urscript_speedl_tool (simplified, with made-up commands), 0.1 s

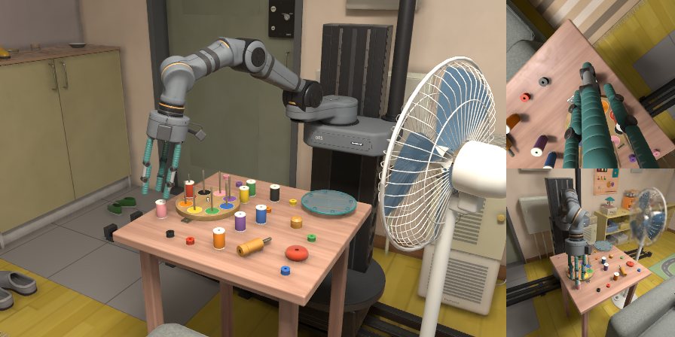R -248 469 1065, -22 97 -13, -87 -13 48, 47. Base. Camera 550, 0 36 93, 100 0 0

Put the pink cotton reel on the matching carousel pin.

speedl(in_tool([0.006, -0.004, 0.006, 0.00, 0.00, 0.00]), a=5)
rq_move(161)
set_base([0.000, 0.000, 0.00])
